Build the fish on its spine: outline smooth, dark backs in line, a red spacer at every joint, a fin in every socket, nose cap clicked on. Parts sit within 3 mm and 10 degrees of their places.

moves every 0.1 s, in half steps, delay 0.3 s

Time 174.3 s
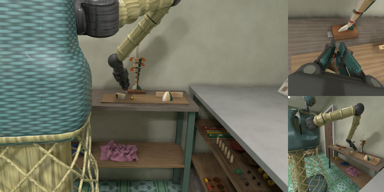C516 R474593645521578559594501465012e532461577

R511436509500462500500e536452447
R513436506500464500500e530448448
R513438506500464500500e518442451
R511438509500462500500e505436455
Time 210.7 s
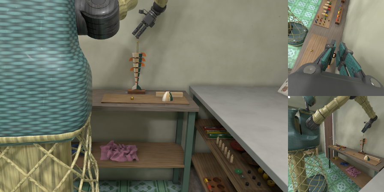C516 R489513669437577496496501600012e524420561

R498514500
R498504498
hold
hold
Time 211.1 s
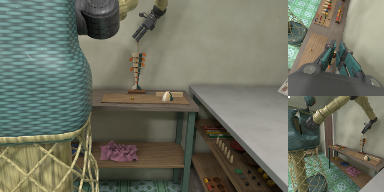C516 R489518669437577496496501600012e525422562

hold
R498514500
R498532500
R498550500
R500558500
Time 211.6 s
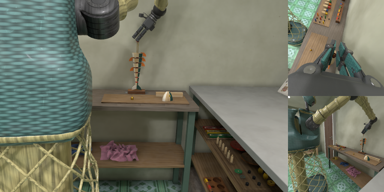C516 R489518669437577496496501600012e525423562

R500556498e500524516
R500544498
R498532500
R498518500500500500513
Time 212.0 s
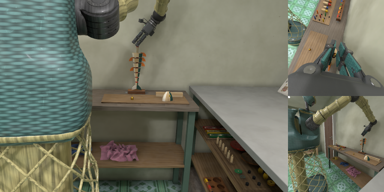C516 R489528669437577496495501600012e526428565

R500508498
hold
hold
hold
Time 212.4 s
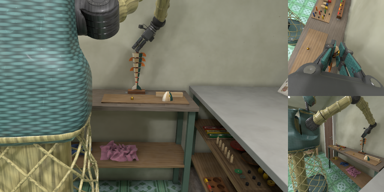C516 R489536669437577496496501600016e526431567

R498500500
hold
hold
hold
hold
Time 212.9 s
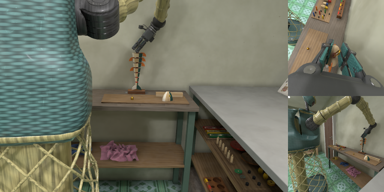C516 R489536669437577496496501600025e526431568

hold
R520496500
R544492501500500500503
R570488497
R585488488500498500516
R582492462500494500500
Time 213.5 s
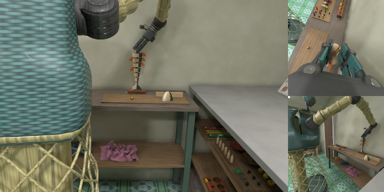C516 R492536669437577496496501600026e527432567

R571500437500492498509e543486458
R558524428500490498500e540492463
R546550432500488500500e539510471
R541572441500488500500e536524481
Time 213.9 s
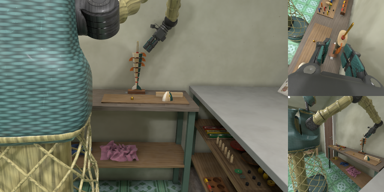C516 R510534664437577494493501600047e535433563

R542578445500490500500e533530488
R538578445500490500500
R536576445500490498500
R536578445500490498500
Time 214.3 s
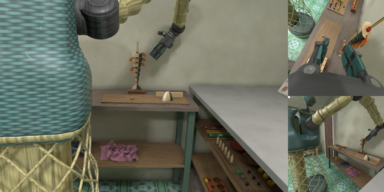C516 R520546649438577490485501599049e544435556

R538580447500488500500
R538580447500488500500
R538578445500490500500
R532570450500492500500
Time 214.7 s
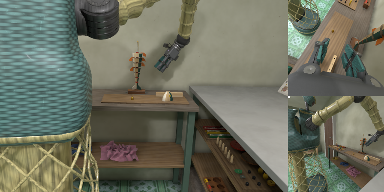C516 R529564637439578485477501597049e551443554

R527560456500492498500e512528501
R520544467500494498500
R512528480
R505512489500498500500
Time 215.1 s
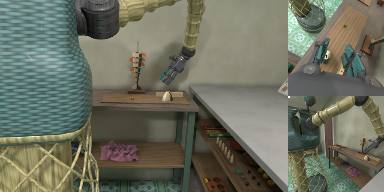C516 R537581626439577481470500595049e557452552

hold
R498498500
hold
R498500500
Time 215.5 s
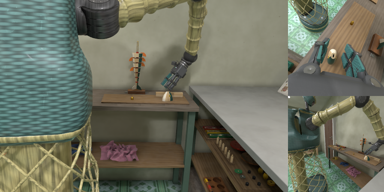C516 R539586622440577479468500595049e558456552

R500512500500498498500
R500526500500496498500
R498540500500496500500
R500548500
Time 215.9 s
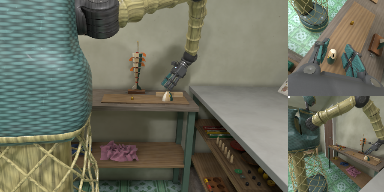C516 R539587622440577479467501595049e558456552

R500548500
R500544498
R498534500
R498522500
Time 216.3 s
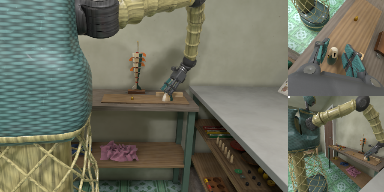C516 R540596622441577477465501594049e557462556

R498510498
hold
hold
R498498500500500500460
